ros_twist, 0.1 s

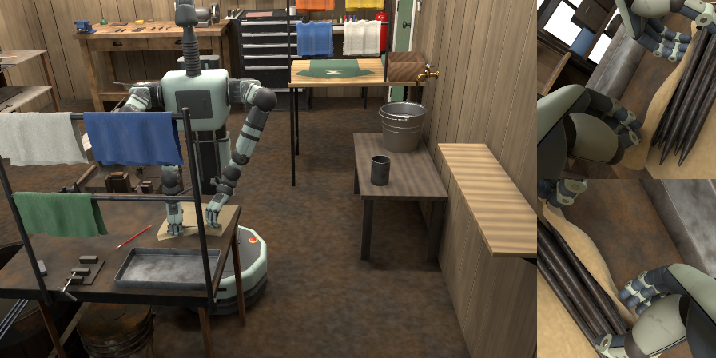R 517 -31 749, -43 -3 -90, 90 5 -43, 44, tips 12 11 105, 18 68 106, 3 68 105, -11 68 102. L 529 96 765, 15 -8 -99, -86 47 -17, 0, tips 13 -40 101, 19 -48 105, 4 -48 104, -11 -45 102. Base. Camera 1969 364 1724, -88 -3 -47, -1 100 -4

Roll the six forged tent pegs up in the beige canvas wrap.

right_twist: {linear: {x: -0.004, y: -0.003, z: 0.000}, angular: {x: 0.00, y: 0.00, z: 0.00}}
right_gripper: {position: 0.045}
right_thumb: {thumb_x: 0.000, thumb_y: 0.000, thumb_z: 0.000}
right_index: {index_x: 0.000, index_y: 0.000, index_z: 0.000}
right_middle: {middle_x: 0.000, middle_y: 0.000, middle_z: 0.000}
right_ring: {ring_x: 0.000, ring_y: 0.000, ring_z: 0.000}
left_twist: {linear: {x: 0.000, y: 0.000, z: 0.000}, angular: {x: 0.00, y: 0.00, z: 0.00}}
left_gripper: {position: 0.000}
left_thumb: {thumb_x: 0.000, thumb_y: 0.000, thumb_z: 0.000}
left_index: {index_x: 0.000, index_y: 0.000, index_z: 0.000}
left_middle: {middle_x: 0.000, middle_y: 0.000, middle_z: 0.000}
left_ring: {ring_x: 0.000, ring_y: 0.000, ring_z: 0.000}
cmd_vel: {linear: {x: 0.000, y: 0.000}, angular: {z: 0.00}}
